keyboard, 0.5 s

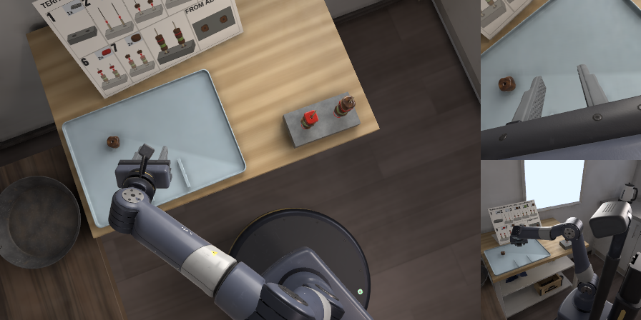R -219 935 131, 0 79 61, 100 0 0, 44. Base. Camera 1869, -1 99 12, 100 1 0

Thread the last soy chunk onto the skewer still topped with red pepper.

> a104 f30 w26 e3
